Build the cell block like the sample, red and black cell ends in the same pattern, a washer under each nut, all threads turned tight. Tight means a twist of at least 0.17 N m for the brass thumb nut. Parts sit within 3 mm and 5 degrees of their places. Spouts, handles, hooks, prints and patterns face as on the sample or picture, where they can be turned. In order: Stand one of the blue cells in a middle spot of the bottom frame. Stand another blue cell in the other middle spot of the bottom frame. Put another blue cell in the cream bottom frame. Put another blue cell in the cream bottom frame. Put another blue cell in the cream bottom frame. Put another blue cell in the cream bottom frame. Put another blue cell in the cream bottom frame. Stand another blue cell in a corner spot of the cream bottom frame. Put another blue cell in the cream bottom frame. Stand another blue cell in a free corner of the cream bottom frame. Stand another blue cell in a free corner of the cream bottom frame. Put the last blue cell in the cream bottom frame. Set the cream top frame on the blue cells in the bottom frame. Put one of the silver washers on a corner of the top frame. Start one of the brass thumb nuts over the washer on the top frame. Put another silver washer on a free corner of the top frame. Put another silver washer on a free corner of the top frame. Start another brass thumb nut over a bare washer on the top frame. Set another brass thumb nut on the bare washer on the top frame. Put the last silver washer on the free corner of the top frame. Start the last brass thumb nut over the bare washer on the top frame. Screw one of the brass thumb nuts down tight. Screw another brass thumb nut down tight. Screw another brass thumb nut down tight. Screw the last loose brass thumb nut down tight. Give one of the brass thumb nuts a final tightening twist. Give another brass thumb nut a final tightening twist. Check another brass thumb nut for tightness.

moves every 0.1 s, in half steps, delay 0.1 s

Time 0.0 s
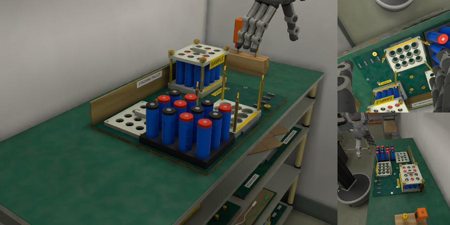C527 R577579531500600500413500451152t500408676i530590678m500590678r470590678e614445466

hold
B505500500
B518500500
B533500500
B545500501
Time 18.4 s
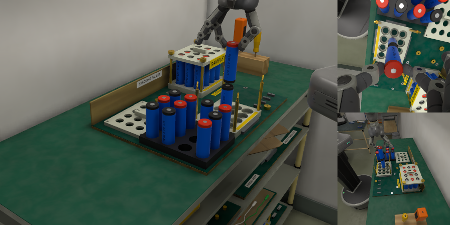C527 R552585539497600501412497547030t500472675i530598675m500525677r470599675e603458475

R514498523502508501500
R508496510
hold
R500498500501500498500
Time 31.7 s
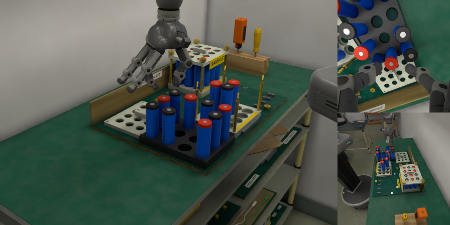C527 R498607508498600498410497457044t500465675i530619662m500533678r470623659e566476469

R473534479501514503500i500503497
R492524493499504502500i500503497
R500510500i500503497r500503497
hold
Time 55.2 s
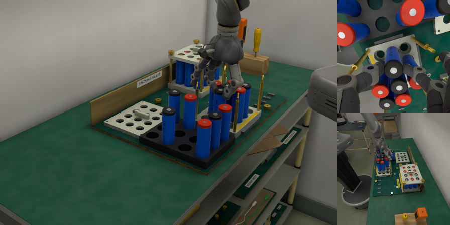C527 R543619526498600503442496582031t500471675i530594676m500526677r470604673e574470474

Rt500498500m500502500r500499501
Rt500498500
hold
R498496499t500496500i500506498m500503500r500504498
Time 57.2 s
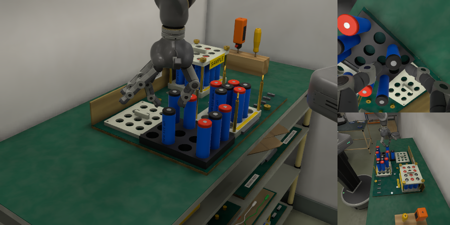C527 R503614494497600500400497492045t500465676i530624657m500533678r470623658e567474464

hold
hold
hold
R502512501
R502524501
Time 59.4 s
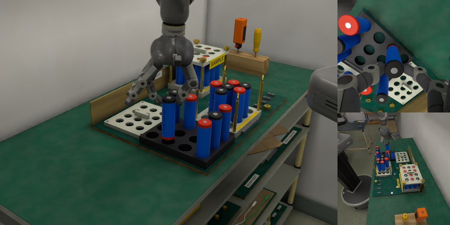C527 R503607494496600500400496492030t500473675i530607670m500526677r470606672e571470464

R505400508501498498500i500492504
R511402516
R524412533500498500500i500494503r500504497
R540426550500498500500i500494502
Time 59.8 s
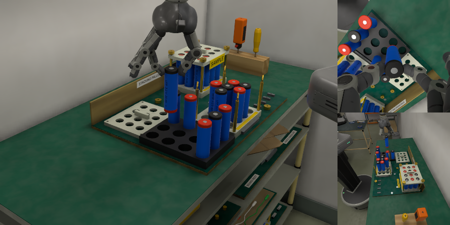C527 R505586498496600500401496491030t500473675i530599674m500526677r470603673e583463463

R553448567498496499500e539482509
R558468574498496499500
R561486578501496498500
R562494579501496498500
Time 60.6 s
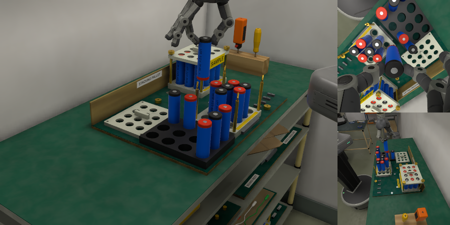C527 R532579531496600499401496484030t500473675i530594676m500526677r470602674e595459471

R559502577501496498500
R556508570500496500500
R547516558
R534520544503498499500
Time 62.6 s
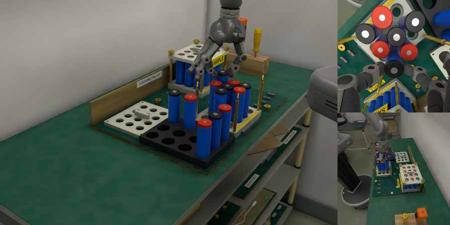C527 R547614550497600499403497478030t500473675i530594676m500526677r470602674e581472491

R501522505e492512514
R501520503e494512510
R500510500e497506505
R500502500e499502502
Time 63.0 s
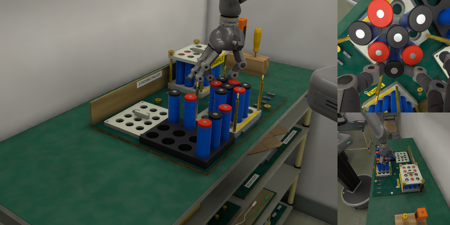C527 R547619551497600499403497478030t500473675i530594676m500526677r470602674e579475494

Re499502502
hold
Rt500521492m500468487r500505497
Rt500507498m500488497r500502499
R500500500t500499500m500501500r500501500
Rt500498500m500502500r500499500
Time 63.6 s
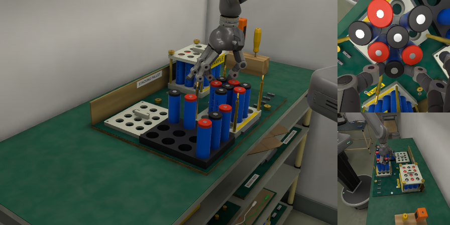C527 R547619550497600499403496478032t500472675i530594676m500527678r470603674e579475494

R502500501t500497500m500502500
Rr500498501
Rt500498500i500506498m500501500r500501500
Ri500509496r500504498
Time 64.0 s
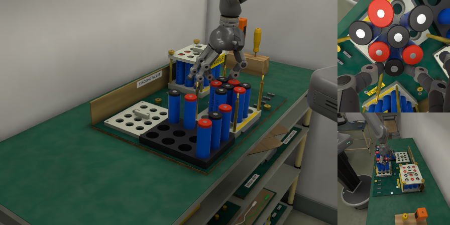C527 R547619551497600499403497478037t500469676i530595675m500530678r470601674e579475494

R500496500t500497500i500510495m500503500r500508495
R500482500t500497500i500516491r500510493
R498464499t500497500i500518489r500515489
R491440488500498500500i500516489r500513491
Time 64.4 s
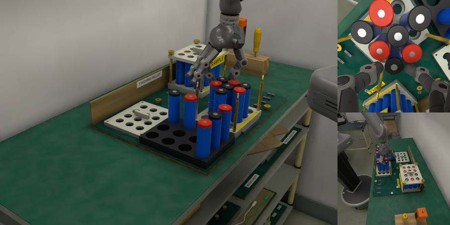C527 R547615551497600499403497478043t500466676i530613667m500532678r470608670e580473492

R482428475500494500500i500510492
R464440455500488500500t500499500i500506494r500512490
R446464435498482499500i500504496r500506495
R435486422498480499500r500506494
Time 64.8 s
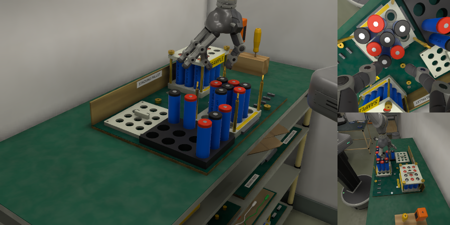C527 R539603541496600499405496469044t500465676i530623658m500532678r470622660e584467483

R433498421500480500500r500503497e482496464
R436504420500480500500i500501499e477502465
R438510424500480500500
R447530436500482500500
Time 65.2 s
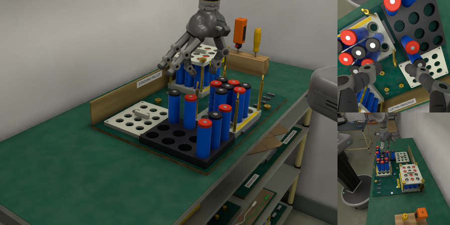C527 R525604524497600499411497455044t500465676i530624657m500533678r470624657e580467476

R461550451500486500500
R479550473
R492536490
R498516499499500502500
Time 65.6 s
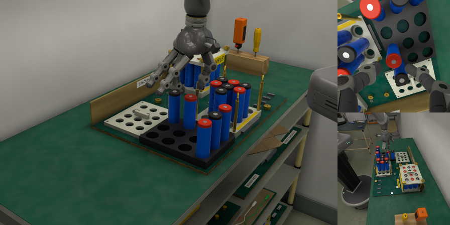C527 R519613517497600499414497449044t500465676i530624657m500533678r470624657e573471476

R502504501
hold
hold
R502512501
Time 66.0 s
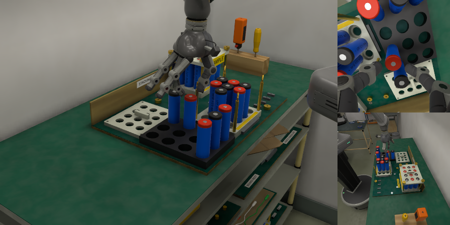C527 R519614517497600499414497449044t500465676i530624657m500533678r470624657e573471477

R502526501
R500530500
R498524499t500504500m500496500
R501514498m500495500
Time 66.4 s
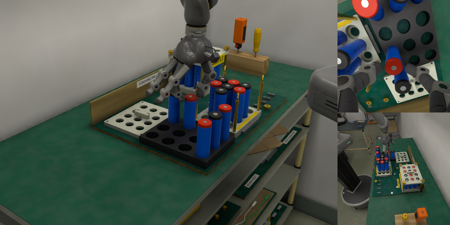C527 R519619517497600498414497449044t500465676i530624657m500533678r470624657e571474478

R502508501t500505500
Rt500504500m500495500
Rt500504500m500500501
R500500500t500501500
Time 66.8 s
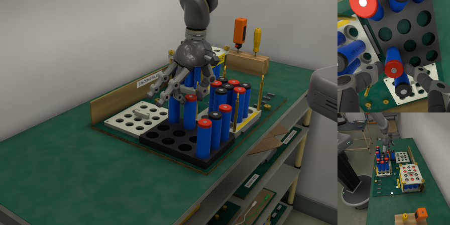C527 R519621517497600499414497449035t500470676i530624657m500528678r470624657e570475479

Rt500509497i500498502m500485495r500497502
Rt500519493i500495504m500468486r500493506
Rt500528489i500493506m500457479r500493506
R500496500t500527489i500492506m500460480r500492506
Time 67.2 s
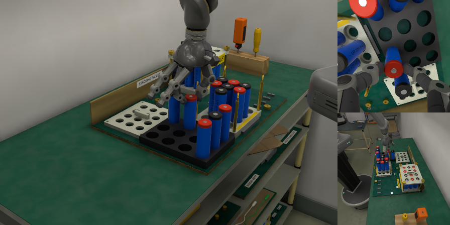C527 R519621517497600499414497449031t500472675i530620660m500526677r470619661e570475479

R500484500t500527489i500492506m500460480r500492506
R500470500t500527489i500492506r500492506
R500450500i500492505r500492505
R503432499i500492505r500492505
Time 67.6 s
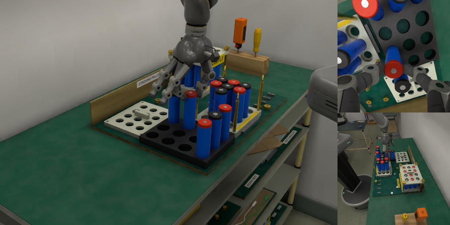C527 R519615517497600499414497449030t500472675i530611667m500526677r470610668e573472477

R500412500i500492505r500492505
R502402501500498500500i500492504r500492505e545466471
R504396505498490499500i500492504r500492504
R508396510498476499500i500493504
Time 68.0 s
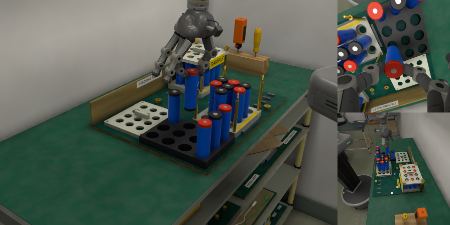C527 R519594517496600498416496446030t500472675i530601672m500526677r470601674e584464472

R522408522501452498500
R532428533501432498500i500496503r500496502
R534456537498420499500
R533482538498416499500
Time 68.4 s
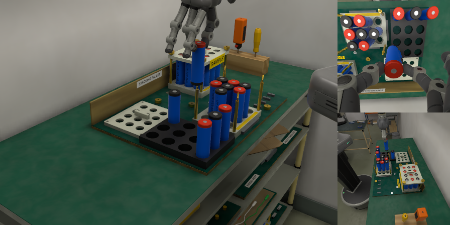C527 R525579523498600497449496414030t500472675i530597676m500526677r470595676e594460472

R534498537500418500500
R533506534500424500500
R529514529501436498500
R522520525501448498500e493506512
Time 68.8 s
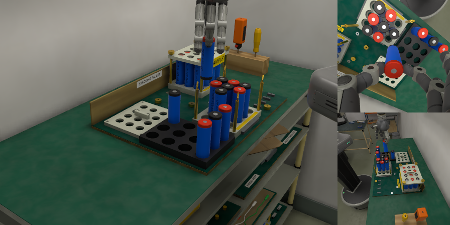C527 R533580531500600496504496400030t500472675i530596676m500526677r470594677e596460477

R512522514500468500500
R506520506500486500500
R504512500500496500500
hold
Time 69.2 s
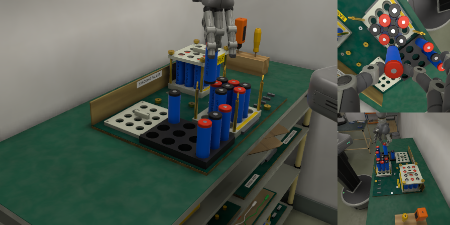C527 R534585533501600496519496402030t500472675i530596676m500526677r470594677e594461479

R500496500502500501500
hold
hold
R502510501500496500500
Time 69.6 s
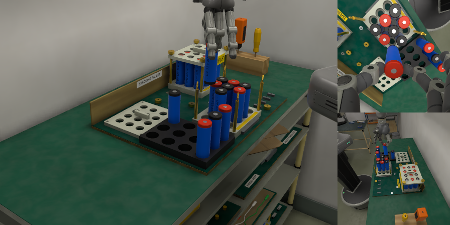C527 R534585533500600497519497402030t500472675i530596676m500526677r470594677e595461479

R501522503500492500500
R501542503500494500500
R499562502
R500582500
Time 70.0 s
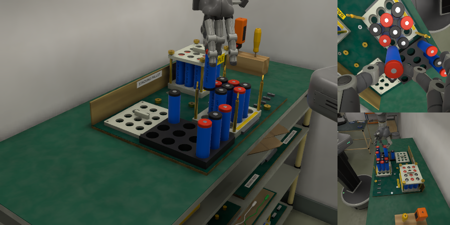C527 R534594533501600497523497403030t500472675i530596676m500526677r470594677e591464482

R500592500500500500500
R503586499
R501570498
R498548499
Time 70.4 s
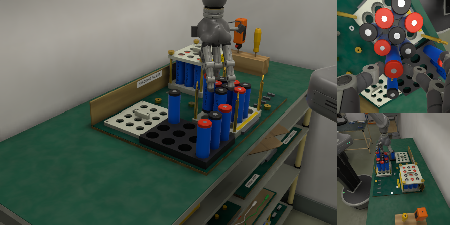C527 R534611533501600496524496403030t500472675i530596676m500526677r470594677e584469488

R497530498e492514521
R498522499e496510519
R500518500e494510510
R498510499
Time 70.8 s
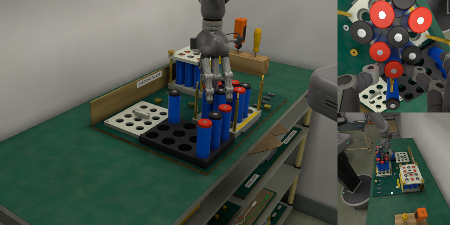C527 R534619533501600497523497403030t500472675i530596676m500526677r470594677e580474493

R499502497
hold
hold
R500500500t500520493i500499500m500468487
R500498500t500507498m500489497
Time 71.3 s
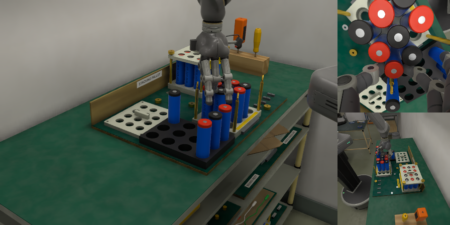C527 R534619533501600497524497403032t500472675i530595676m500527678r470594677e580474493

Rt500499500i500501500m500501500
Rt500498500i500501500m500502500
Rt500498500
hold
R500498500t500497500m500502500
R501486498t500497500
R502472492
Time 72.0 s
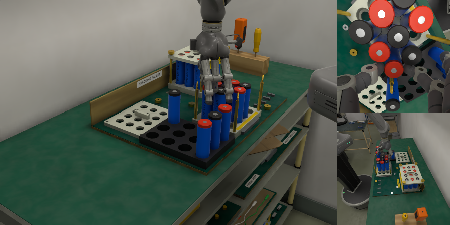C527 R534619533501600497523497403037t500469675i530596676m500529678r470594677e580474493

R507458476500504500500i500512494m500502500r500513493
R513450459500510500500t500499500i500520488m500502500r500517491
R516460438500516500500t500499500i500520487m500502500r500521487
R521476422498518499500i500515489r500516489
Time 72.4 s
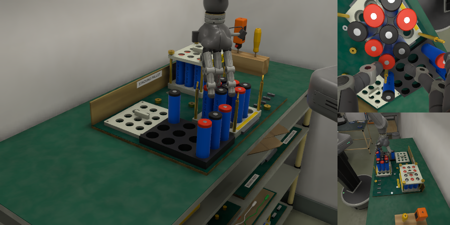C527 R536610526500600497518497402042t500466675i530609669m500532678r470607670e587466484

R523492414498520499500i500511491r500514489
R523502414500520500500i500508494
R523514423500518500500t500499501r500506495
R519524437498514499500i500502498
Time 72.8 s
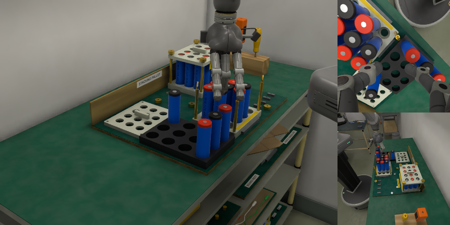C527 R541608507499600497503497400043t500466675i530624658m500532678r470622659e592461475

R511526462498508499500i500501499
R504524481498504499500r500501499e481506496
R501514494i500504496
Ri500503497
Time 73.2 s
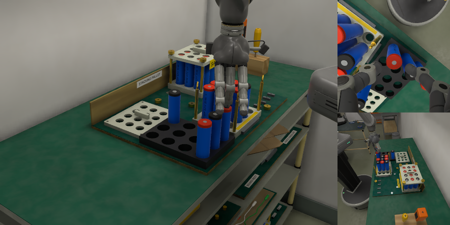C527 R543613500500600497498497400044t500465676i530622659m500532678r470624657e590462474

hold
Ri500504497
R500502500
R500512500500502500500i500502498
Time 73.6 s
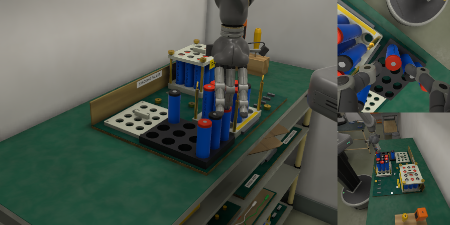C527 R543614500500600496498496400044t500465676i530624658m500532678r470624657e589462474

R502524501500504500500
R500528500
R500524500t500505500m500496500
R500516500t500506500m500495500
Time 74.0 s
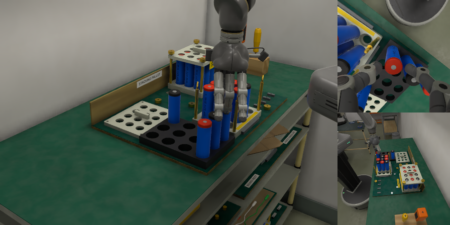C527 R543619500500600496496496400044t500465676i530625657m500532678r470624657e585465477

R500508500
Rt500506500m500495500
Rt500501500m500495500
Rt500505498m500494498r500500501
Rt500516495i500494505m500478492r500496504
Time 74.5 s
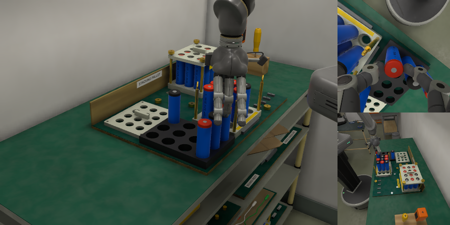C527 R543620500500600496496496400034t500470676i530625657m500527678r470624657e584465477

Rt500526490i500493506m500464484r500493506
Rt500529488i500493506m500460480r500493506
Rt500529488i500492506m500459480r500492506
R500488500i500492506r500492506
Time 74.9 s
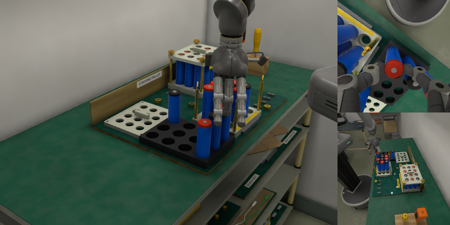C527 R543621500500600496496496400030t500473675i530618663m500526677r470618662e584465477

R502472501i500492506r500492506
R502452501i500492505r500492505
R500436500i500492505r500492505
R498416499i500492505r500492505
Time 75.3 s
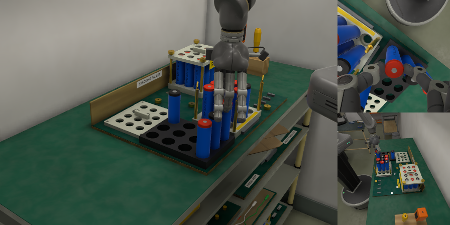C527 R543613500500600496496496400030t500473675i530608670m500526677r470609669e591461473

R500404500500502500500i500492504r500492505
R503398507500506500500
R505398515500516500500
R510406534499536497500i500495502r500498501
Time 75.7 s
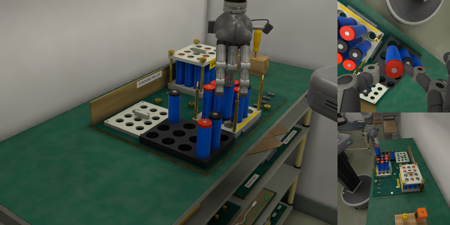C527 R543593501499600497492497400030t500473675i530599674m500526677r470600674e607455465

R519418551499556497500
R524440565498572499500
R524462573500578500500
R526482574500580500500
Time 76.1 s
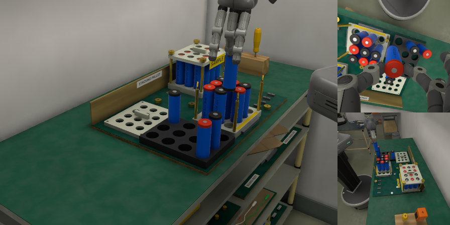C527 R547578510498600497456496410030t500473675i530596676m500526677r470599675e613453463

R526492574500582500500
R526498574501582498500
R526498574501582498500
R525500571500580500500
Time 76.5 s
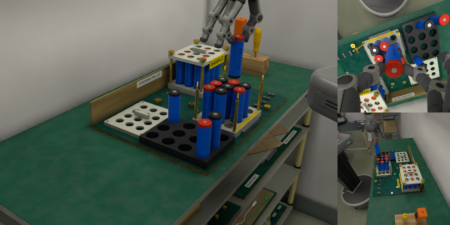C527 R553576529497600498408497460030t500473675i530595676m500526677r470599675e611454468

R527502572500580500500
R525508571502578501500e471510522
R524514565502574501500
R518522552501560498500
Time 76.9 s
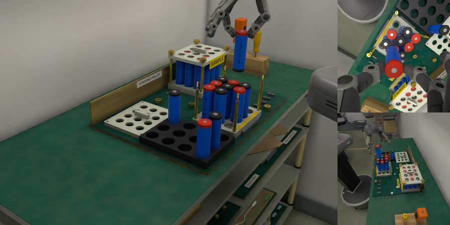C527 R559578545496600500402496520030t500473675i530595676m500526677r470599675e605457474

R516528540501544498500
R509526524502526501500
R504520509502512501500
R502510501
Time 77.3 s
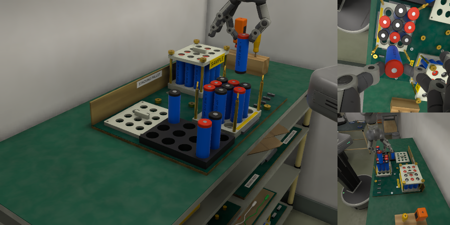C527 R561584552497600501412497547030t500473675i530595676m500526677r470599675e600459478

hold
hold
hold
hold
